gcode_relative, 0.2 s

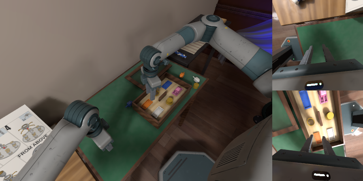R 530 -30 112, -1 0 -100, -94 34 1, 42. L 468 299 131, 0 0 -100, 100 9 0, 42. Base. Camera 228 284 702, 50 -37 -78, -66 -75 -7

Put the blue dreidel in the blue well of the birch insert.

T1 G91 G1 X32.0 Y34.3 Z-1.9 A-0.1 B-0.2 C9.7 S41.6
T2 G91 G1 X0.1 Y-0.4 Z0.1
